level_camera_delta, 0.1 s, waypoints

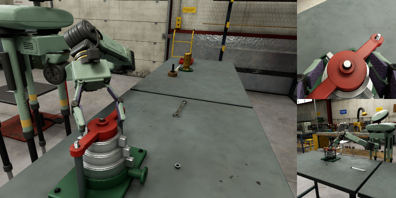R -96 207 375, 34 65 -68, -89 0 -45, 77. Base. Camera 359, 2 38 92, 100 -4 0

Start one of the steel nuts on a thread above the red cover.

R500469508500500500500 B500500500
